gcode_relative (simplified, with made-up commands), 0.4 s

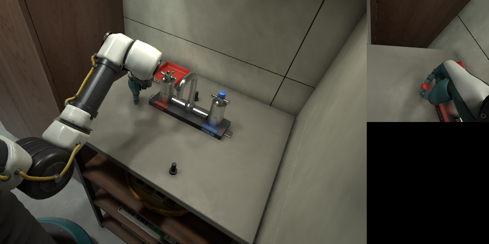R 546 -201 30, 0 0 -100, 77 64 0, 6, tips 18 32 125, 16 61 126, 7 45 62, -10 43 56, -22 41 51. Base. Camera 73 -540 500, 68 23 -70, 43 -90 11

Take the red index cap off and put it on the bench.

G91 G1 X0.0 Y-0.6 Z-13.4 A0.1 B0.1 C1.0 S0.0
M100 (thumb) -1.2 -13.6 5.1
M100 (index) -2.5 12.8 5.4
